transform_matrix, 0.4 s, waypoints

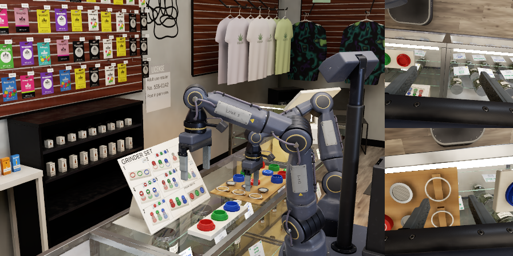R 396 -106 71, 0 1 -100, 0 100 1, 68. L 308 472 323, 0 0 -100, 0 100 0, 110. Base. Camera -368 1511 748, 54 -81 -23, -83 -55 0
right matrix: -1.000 -0.005 0.004 0.396 -0.005 1.000 0.006 -0.106 -0.004 0.006 -1.000 0.071; gripper: 0.068
left matrix: -1.000 0.000 -0.003 0.308 0.000 1.000 -0.001 0.472 0.003 -0.001 -1.000 0.323; gripper: 0.110
base: 0.000 0.000 0.000

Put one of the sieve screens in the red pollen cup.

right matrix: -1.000 -0.005 0.001 0.388 -0.005 1.000 0.001 -0.209 -0.001 0.001 -1.000 0.047
left matrix: -1.000 0.000 -0.002 0.309 0.000 1.000 0.000 0.472 0.002 0.000 -1.000 0.323
